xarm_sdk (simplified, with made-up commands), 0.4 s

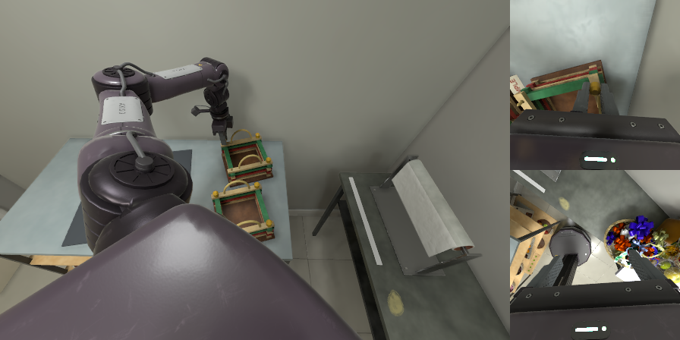R 380 -342 415, 0 0 -100, 0 -100 0, 110. L 399 615 110, 0 0 -100, 69 72 0, 17. Base. Head 50 52. Camera 102 59 697, 39 47 -79, 77 -64 0
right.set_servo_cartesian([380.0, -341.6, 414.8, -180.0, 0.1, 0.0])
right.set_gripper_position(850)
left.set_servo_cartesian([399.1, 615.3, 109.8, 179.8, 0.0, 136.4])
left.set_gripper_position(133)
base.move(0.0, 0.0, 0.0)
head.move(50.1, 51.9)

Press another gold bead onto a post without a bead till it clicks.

right.set_servo_cartesian([379.7, -342.4, 414.7, -180.0, 0.2, 0.0])
left.set_servo_cartesian([399.0, 614.5, 96.7, 179.8, 0.1, 136.4])
left.set_gripper_position(2)
head.move(50.0, 51.9)
